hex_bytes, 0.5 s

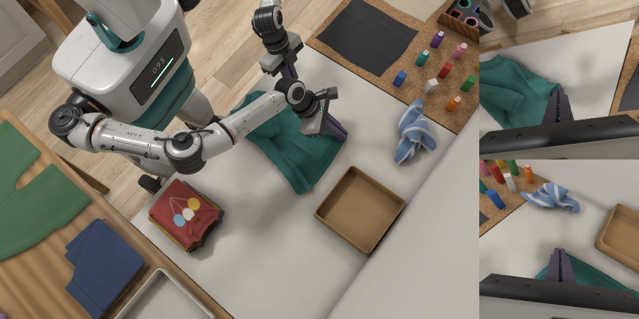R 197 1046 458, 60 79 -14, -24 1 -97, 3. L 67 1036 616, 29 93 -24, 68 -2 73, 3. Base. Camera 1065, -9 93 35, 100 10 0

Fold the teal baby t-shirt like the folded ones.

8E48BF68D77E781881FD371C71E5BC7FE7F6792FBF800800800
